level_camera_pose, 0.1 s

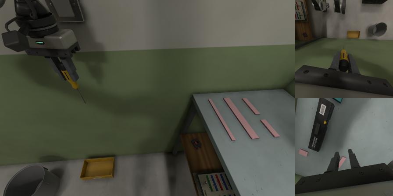R 558 351 158, -1 100 0, -68 0 -73, 28. L -230 216 294, 0 100 0, -99 0 12, 23. Base. Camera 1309, 0 72 69, 100 0 0
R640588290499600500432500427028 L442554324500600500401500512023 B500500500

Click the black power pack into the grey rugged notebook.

R656591288500600500412500453028 L442554324500600500401500512000
